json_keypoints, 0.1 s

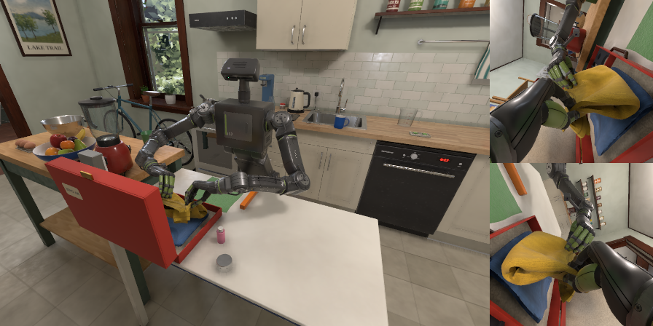R 533 -117 931, 54 44 -72, -19 89 41, 1, tips 16 36 124, 22 53 126, 2 51 127, -12 48 122, -28 49 109. L 534 3 929, 53 -44 -73, 18 89 -41, 1, tips 17 -37 124, 22 -54 126, 9 -53 126, -13 -48 122, -28 -49 109. Base. Camera 1090 490 1469, -81 -37 -45, -42 91 1
{"right": {"points": [468.7, -170.9, 1016.6, 535.0, -126.8, 926.3, 531.0, -108.1, 934.9], "thumb": [15.8, 36.3, 124.4], "index": [21.6, 53.2, 126.5], "middle": [2.0, 51.2, 126.5], "ring": [-12.4, 47.6, 122.0], "little": [-27.6, 48.8, 109.4]}, "left": {"points": [470.8, 56.1, 1016.7, 535.9, 13.0, 925.0, 532.1, -6.0, 933.7], "thumb": [16.6, -36.9, 124.5], "index": [21.9, -53.6, 126.5], "middle": [8.9, -52.7, 125.9], "ring": [-12.9, -47.8, 121.8], "little": [-28.0, -49.4, 109.4]}, "base": [0.0, 0.0, 0.000]}

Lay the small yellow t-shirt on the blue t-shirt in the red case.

{"right": {"points": [477.7, -170.5, 1010.4, 543.9, -126.1, 920.2, 540.1, -108.3, 928.4], "thumb": [22.1, 81.8, 97.4], "index": [18.0, 23.7, 111.6], "middle": [5.6, 36.0, 118.1], "ring": [-12.2, 47.3, 121.4]}, "left": {"points": [478.9, 55.9, 1010.3, 544.0, 12.2, 918.9, 540.4, -5.7, 927.1], "thumb": [21.8, -81.4, 97.8], "index": [18.0, -25.0, 111.4], "middle": [4.6, -38.6, 118.1], "ring": [-12.4, -46.5, 121.7], "little": [-27.9, -49.3, 109.4]}}
